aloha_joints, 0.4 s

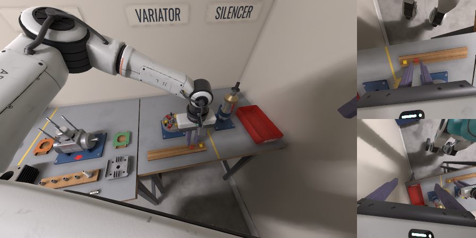R joints -9 130 29 103 -48 94 -152, 372 -347 1173, 0 0 -100, 0 100 0, 128. L joints 104 9 -117 96 -78 65 -78, 418 10 877, 0 0 -100, -37 93 0, 23. Torso joints 371. Base. Head 11 49. Camera 146 15 1337, 64 13 -76, 20 -98 0
[1.811, 0.166, -2.043, 1.672, -1.359, 1.132, -1.358, 0.18, -0.164, 2.267, 0.499, 1.790, -0.841, 1.646, -2.655, 1.00, 0.371, 0.000, 0.000, 0.000, 0.199, 0.861]

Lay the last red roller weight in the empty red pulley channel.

[1.798, 0.166, -2.051, 1.672, -1.374, 1.119, -1.353, 0.18, -0.164, 2.265, 0.498, 1.791, -0.842, 1.646, -2.655, 1.00, 0.371, 0.000, 0.000, 0.000, 0.197, 0.860]
